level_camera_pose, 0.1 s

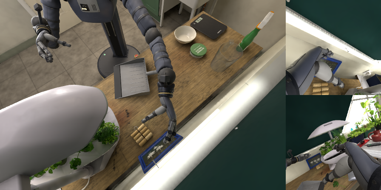R -426 457 425, 84 34 -43, -29 -38 -88, 96, tips 15 -12 123, 21 106 124, 4 106 125, -13 107 122, -28 104 102. L 16 515 59, -66 29 -69, -74 -7 67, 96, tips 15 9 124, 21 -102 125, 4 -102 125, -13 -103 122, -28 -101 104. Camera 1470, -6 93 37, 100 6 0
R393614356584534457471462412096t500500500i500500500m500500500r500500500l500500500 L504629265434529431426493567096t500500500i500500500m500500500r500500500l500500500

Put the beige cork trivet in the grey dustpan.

L501633269437543436428497569096t500500501i500499500l500498499
